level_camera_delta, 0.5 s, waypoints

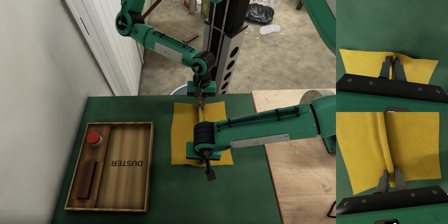R 84 717 450, -2 95 -30, -100 0 7, 16. L 70 719 217, 0 100 -1, -100 0 7, 10. Base. Camera 732, -6 86 51, 100 7 0

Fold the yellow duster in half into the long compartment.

R497471500500500501489 L499471497500500500495
